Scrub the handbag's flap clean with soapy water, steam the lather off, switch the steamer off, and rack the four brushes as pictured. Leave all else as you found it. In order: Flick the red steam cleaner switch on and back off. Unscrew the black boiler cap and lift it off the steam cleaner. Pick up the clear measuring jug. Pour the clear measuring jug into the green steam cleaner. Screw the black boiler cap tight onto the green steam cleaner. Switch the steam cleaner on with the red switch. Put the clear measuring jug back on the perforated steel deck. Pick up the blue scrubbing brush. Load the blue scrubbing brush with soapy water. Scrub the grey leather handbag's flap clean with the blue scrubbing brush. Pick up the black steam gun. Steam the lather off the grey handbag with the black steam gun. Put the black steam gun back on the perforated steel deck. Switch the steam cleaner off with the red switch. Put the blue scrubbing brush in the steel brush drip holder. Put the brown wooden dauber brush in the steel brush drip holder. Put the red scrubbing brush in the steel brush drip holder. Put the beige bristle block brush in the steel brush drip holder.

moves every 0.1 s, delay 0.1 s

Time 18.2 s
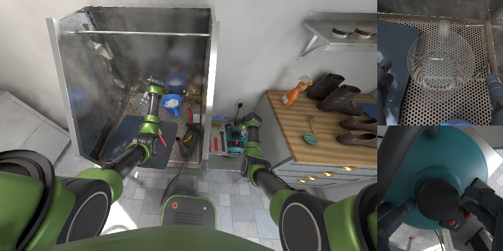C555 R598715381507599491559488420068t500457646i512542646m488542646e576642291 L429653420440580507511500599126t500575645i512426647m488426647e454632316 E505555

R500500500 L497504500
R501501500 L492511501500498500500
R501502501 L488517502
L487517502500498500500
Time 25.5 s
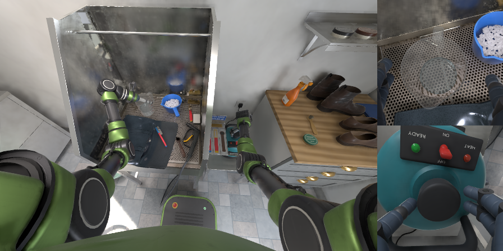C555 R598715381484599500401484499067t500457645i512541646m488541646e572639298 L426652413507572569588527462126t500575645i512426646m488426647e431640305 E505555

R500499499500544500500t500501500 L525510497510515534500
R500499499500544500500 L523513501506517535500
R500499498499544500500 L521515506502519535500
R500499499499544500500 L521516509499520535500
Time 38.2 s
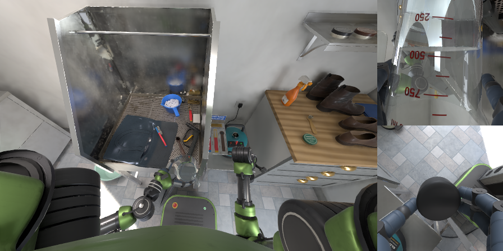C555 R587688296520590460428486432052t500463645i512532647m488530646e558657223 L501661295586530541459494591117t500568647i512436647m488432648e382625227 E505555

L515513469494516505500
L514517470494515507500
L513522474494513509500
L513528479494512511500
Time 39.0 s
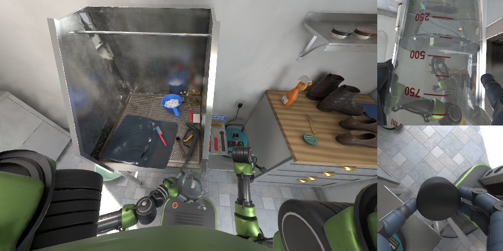C555 R587688296520590460428486432052t500463645i512532647m488530646e558657223 L508674282587547515483500599117t500568647i512436647m488432648e381628235 E505555

L500499499
hold
hold
hold
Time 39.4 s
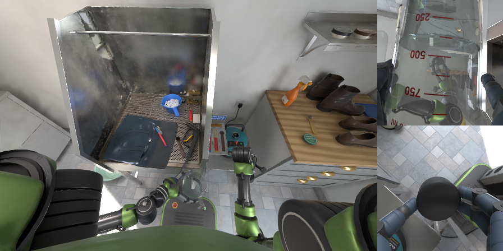C555 R587688296520590460428486432052t500463645i512532647m488530646e558657223 L508674281587547515483500599118t500568647i512436647m488432648e382628235 E505555

L501499499
R501500499 L501499500
L501499500
hold
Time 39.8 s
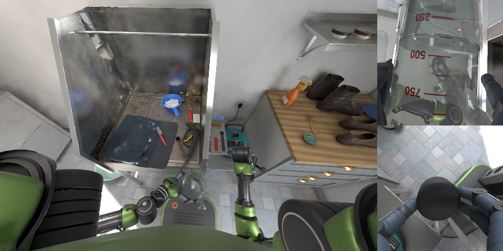C555 R587688296520590460428486432052t500463645i512532647m488530646e558657223 L508674282587547515483500598118t500568647i512436647m488432648e382628234 E505555

hold
R503487509505500498500 Lm500515504
R506473518511500497500
R508462526515500496500
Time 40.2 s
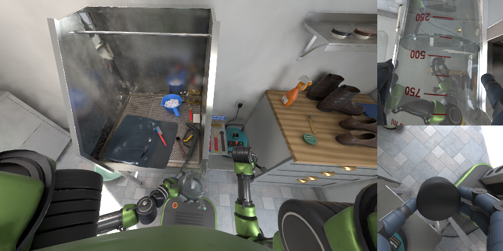C555 R588684299522591464428490431052t500463645i512532647m488530646e558657224 L508674282587547515483500599118t500568647i512436647m488432648e382628234 E505555

R509459528516501496500
R509459527516501496500
R508461526516501497500
R506472518511500498500
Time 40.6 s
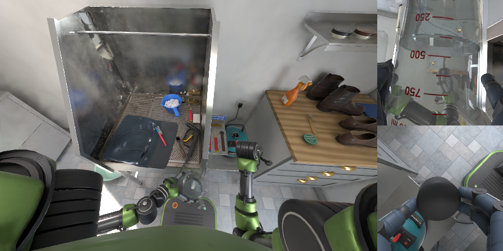C555 R591670309526595484427508432052t500463645i512532646m488530646e558658230 L508674282587547515483500599118t500568647i512436647m488432648e382628234 E505555

R503484509506500499500
hold
hold
hold
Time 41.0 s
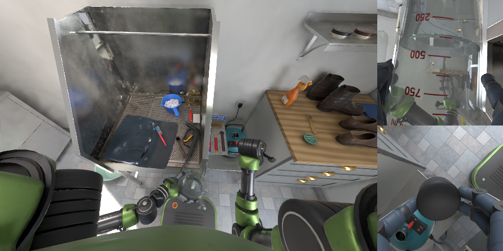C555 R592667311526596487427510432052t500463645i512532646m488530646e558658232 L508674282587547515483500599118t500568647i512436647m488432648e382628234 E505555

Li500533502m500514504
R500498499 L500496499
R500491499e500491500 L500490499e499491501
R501481500e500482500 L500480499e499482501
R501473500e500474501 L500472499e499474501
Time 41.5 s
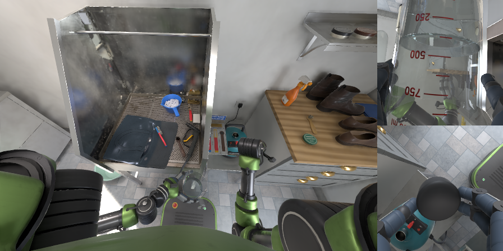C555 R592667311526596486427510432052t500463645i512532646m488530646e559658232 L508674281587547515483500599118t500568647i512436647m488432648e382628235 E505555

R501470499e500472501 L500469499e500472500
R500472499e500472500 L500471499e500472500
R500478499e500475498 L500478499e500476500
L500487499
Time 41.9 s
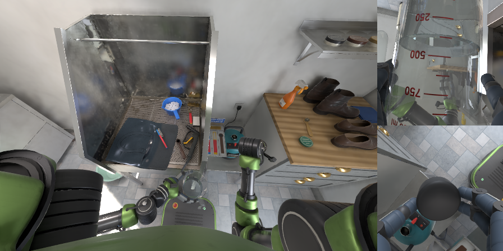C555 R592667311526596486427510432052t500463645i512532646m488530646e558658232 L508674282587547515483500598118t500568647i512436647m488432648e382628235 E505555

hold
hold
hold
B499498500
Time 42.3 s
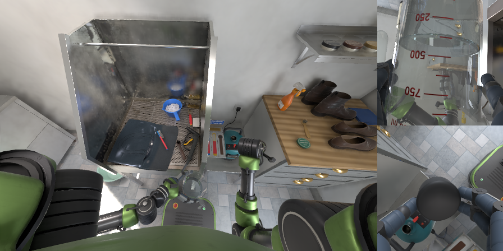C555 R592667311526596486427510432052t500463645i512532646m488530646e558658232 L508674281587547515483500599118t500568647i512436647m488432648e382628235 E505555

B497489501
B493475502
B488461504
B485450505
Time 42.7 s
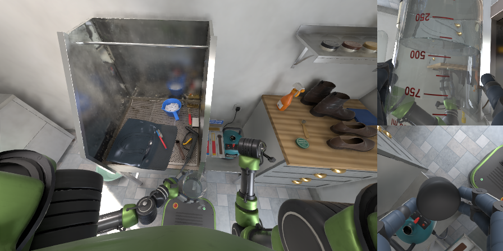C555 R593667310527595486427511432052t500463645i512532646m488530646e561658230 L510674281587546515483501599118t500568647i512436647m488432648e385628234 E505555

B484445505
B484446505
B486453504
B490464503
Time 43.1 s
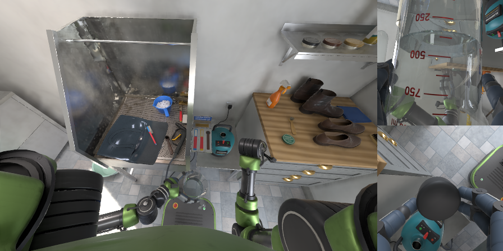C555 R591668311526596487427510432052t500463645i512532646m488530646e556658232 L507674282587547515483500599118t500568647i512436647m488432648e380628236 E505555

B494479502
B499491502
B504491503
B510480505
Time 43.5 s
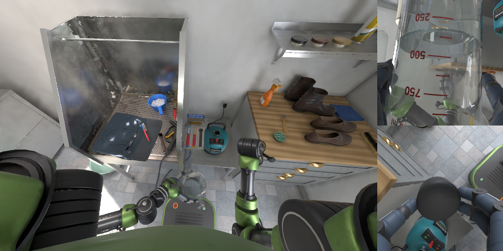C555 R591667311526596487427510432052t500463645i512532646m488530646e558658233 L507674282587547515483500598118t500568647i512436647m488432648e381628235 E505555

Lt500474505i500534502m500513503 B516466509
B521455512
B524447514
B525443515
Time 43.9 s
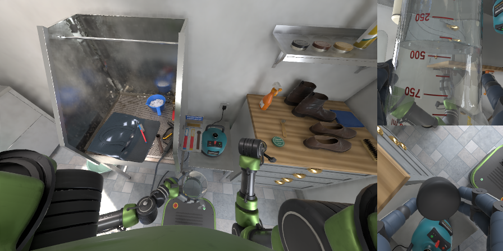C555 R593667311526596487427510432052t500463645i512532646m488530646e563658233 L510674282587547515483500599117t500568647i512436647m488432648e387628237 E505555

B526442515
B525446515
B523452513
B519460511
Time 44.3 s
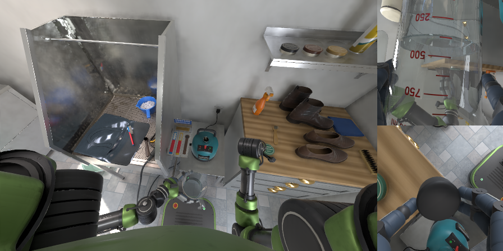C555 R591667311526596486427510432052t500463645i512532646m488530646e560658233 L508674281587547515483500599117t500568647i512436647m488432648e383628235 E505555

B514470508
B508482505
hold
hold
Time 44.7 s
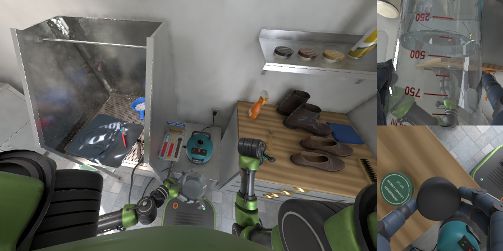C555 R590668310526596486427510432052t500463645i512532646m488530646e556658231 L507674281587547515483500598117t500568647i512436647m488432648e379628234 E505555

hold
hold
hold
hold
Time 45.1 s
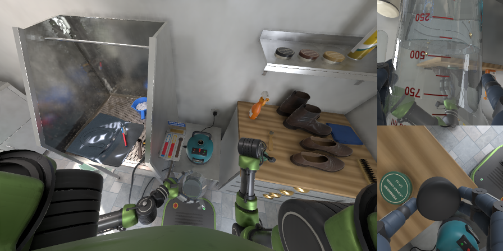C555 R592667311526595486427511432052t500463645i512532646m488530646e560658232 L509674282587547515483500599117t500568647i512436647m488432648e383628235 E505555

hold
hold
Li500535502
hold
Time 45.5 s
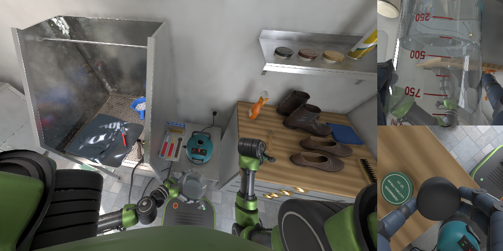C555 R591667311526596486427510432052t500463645i512532646m488530646e558658232 L508674281587547515483500599117t500568647i512436647m488432648e382628235 E505555

hold
hold
L505503507499496499500
L509507515498492497500
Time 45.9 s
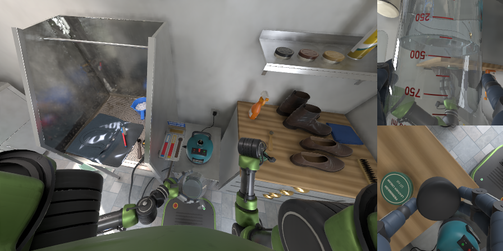C555 R592667311526596486427510432052t500463645i512532646m488530646e558658232 L508674282587547515483500598117t500568647i512436647m488432648e382628235 E505555

L513510522498489496500
L514511524498489495500
L515512525498488495500
L515512525498488495500
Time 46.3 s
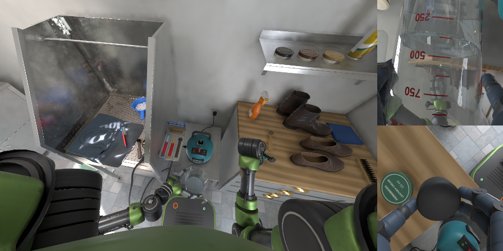C555 R592667311526596486427510432052t500463645i512532646m488530646e558658232 L513678290587542526470504595117t500568647i512436647m488432648e390635233 E505555

L515512525498488495500
L514511526497488495500
L514511526497488495500
L514511527497488495500
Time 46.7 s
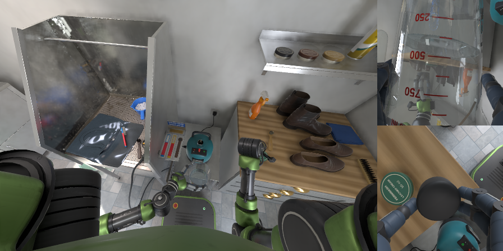C555 R592667311526596486427510432052t500463645i512532646m488530646e558658232 L518683299585538536457509590117t500568647i512436647m488432648e399642233 E505555

L515512526498488495500
L514512527498488495500
L514512527498488496500
L514511527497488496500
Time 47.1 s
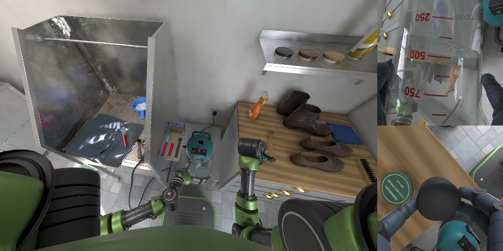C555 R592667311526596486427510432052t500463645i512532646m488530646e558658232 L522687307582535546448513584117t500568647i512436647m488432648e409648235 E505555

L515511527497488496500
L514511527498488495500t500475505i500536502m500511503
L514511528498488496500
L514511528498488496500
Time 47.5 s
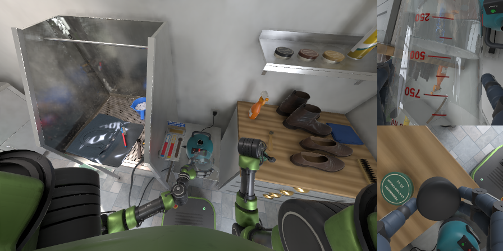C555 R591667311526596486427510432052t500463645i512532646m488530646e558658231 L527691317577532556437519576117t500569647i512436647m488432648e419653238 E505555

L515510529498488496500
L514510529498488496500
L514510530498488497500
L514510530498488497500
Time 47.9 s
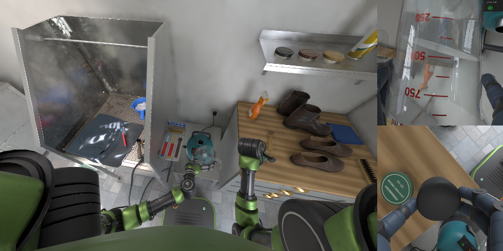C555 R591667311526596486427510432052t500463645i512532646m488530646e558658231 L532695329569530566427524565117t500569647i512436647m488432648e431656243 E505555

L514509530498488497500
L514509531498488498500
L513509531499489498500
L513509531499490499500
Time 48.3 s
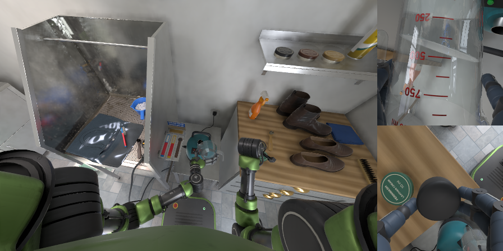C555 R591667311526596486427510432052t500463645i512532646m488530646e558658231 L537699340560530574420527554117t500569647i512436647m488432648e443658249 E505555

L513508531499491499500
L512508532500491499500
L512508532500492500500
L512508532501492501500
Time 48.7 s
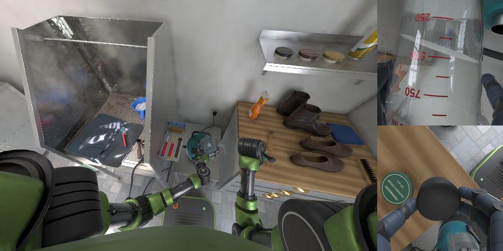C555 R591667311526596486427510432052t500463645i512532646m488530646e558658231 L540702349553530579416528546117t500569647i512436647m488432648e455658255 E505555

L512509532501493501500
L513511531501494502500
L514513529500495502500
L514514527500495502500
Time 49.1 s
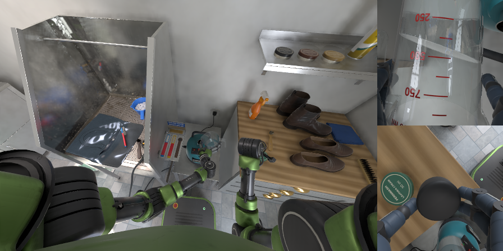C555 R591667311526596486427510432052t500463645i512532646m488530646e558658231 L545706360546530584412525540117t500569647i512436647m488432648e467656264 E505555

L513514522499496499500
L510514516498497495500
L507513508498499491500
L504511503498499489500
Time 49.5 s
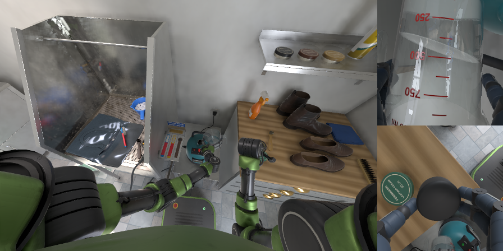C555 R591667311526596486427510432052t500463645i512532646m488530646e558658231 L549711368543530585411527535117t500569647i512436647m488432648e476652270 E505555

L501510500498500488500
L501508499498500487500
L501509499499500487500
L501511498498500487500
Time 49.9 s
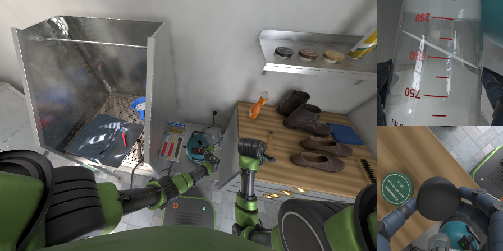C555 R591667311526596486427510432052t500463645i512532646m488530646e558658231 L550714369546525585415540535117t500569647i512436647m488432648e477652271 E505555

L501513498498500487500
L500513498498500487500
L499511498
L498509498499500495500
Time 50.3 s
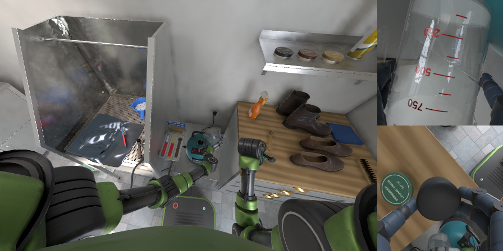C555 R591667311526596486427510432052t500463645i512532646m488530646e558658232 L551717369549519585422552534113t500565648i512438648m488431648e478652273 E505555

hold
Li500533501m500514503
hold
hold
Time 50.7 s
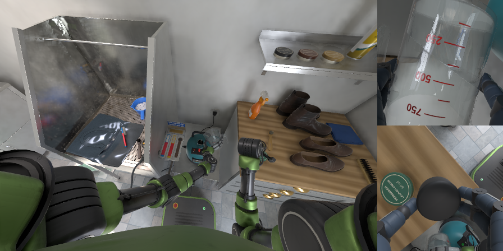C555 R591667311526596486427510432052t500463645i512532646m488530646e558658232 L552717369550518585423554534113t500564648i512438648m488431647e478651273 E505555

L498501498
L499497498
L501493498500500498500
L502491498501500496500
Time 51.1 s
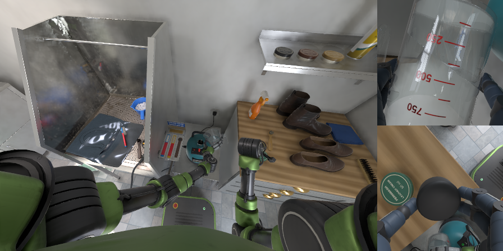C555 R591667311526596486427510432052t500463645i512532646m488530646e558658231 L552717368550519585423555533113t500565648i512439648m488432648e477652272 E505555

L502492496502500493500i500531501
L501495494503500490500i500529502m500511503
L500500493503500488500
L499503494503500488500
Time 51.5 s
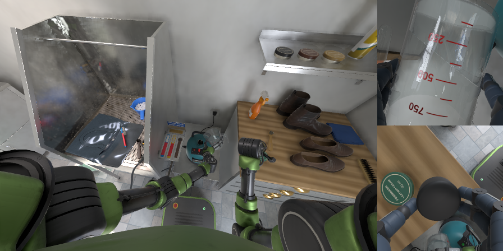C555 R591667311526596486427510432052t500463645i512532646m488530646e558658231 L552715367551512585428561535113t500566648i512440648m488433648e476652271 E505555

L499504494503500488500
L499504494503500488500
L500502495
L500500497501500495500
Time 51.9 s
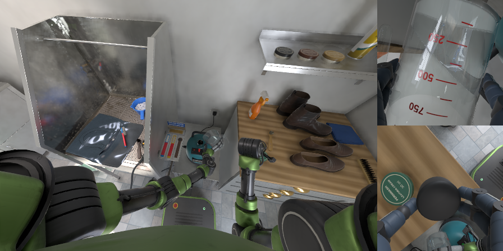C555 R591667311526596486427510432052t500463645i512532646m488530646e558658231 L552717365552503585437568537113t500567648i512440649m488433648e477652271 E505555

hold
hold
hold
hold
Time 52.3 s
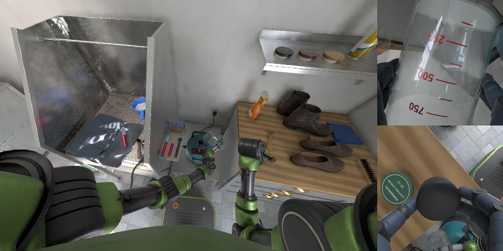C555 R591667311526596486427510432052t500463645i512532646m488530646e558658231 L552717365552502585438569537113t500567648i512440649m488433648e478652272 E505555

hold
L498498499
L497498499
hold
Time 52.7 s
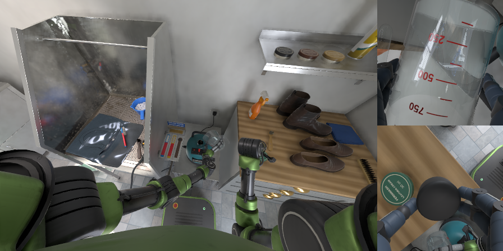C555 R591667311526596486427510432052t500463645i512532646m488530646e558658231 L552717365552502585438569537113t500567648i512440649m488433648e477652271 E505555

hold
hold
L500499499500501497500
L501500499500501494500
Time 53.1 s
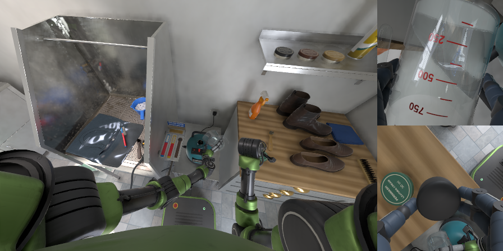C555 R591667311526596486427510432052t500463645i512532646m488530646e558658231 L552717365552502585438569537113t500567648i512440649m488433648e477652271 E505555

L501501499500501493500
L501502499499500492500
L500503499499500492500
L500503499499500492500
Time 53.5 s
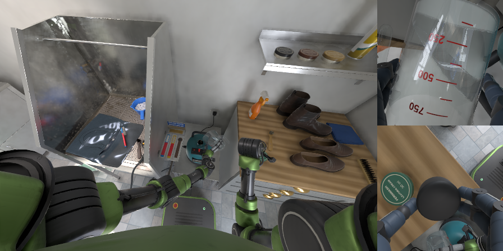C555 R591667311526596486427510432052t500463645i512532646m488530646e558658231 L552718365553498585443574537113t500567647i512440649m488433648e478651272 E505555

L499502499499500492500
L499501500498500492500
L499501500498500492500
L499501499498500493500
